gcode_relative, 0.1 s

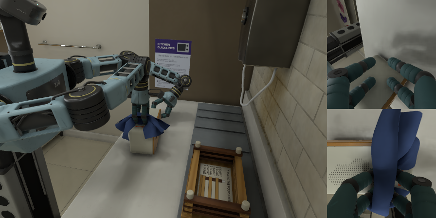R 398 133 135, 1 0 -100, 1 -100 0, 2, tips 19 -4 132, 19 14 132, -19 9 131, -19 -9 132. L 425 326 57, -59 -50 -63, 73 0 -68, 18, tips 19 17 131, 19 -17 131, -19 -18 132, -19 17 131. Base. Camera 576 -615 563, -11 89 -45, 99 13 2

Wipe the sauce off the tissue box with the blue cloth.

T1 G91 G1 X0.0 Y0.0 Z0.0 A0.0 B0.0 C0.0 S0.0
T2 G91 G1 X0.0 Y0.0 Z0.0 A0.0 B0.0 C0.0 S18.0
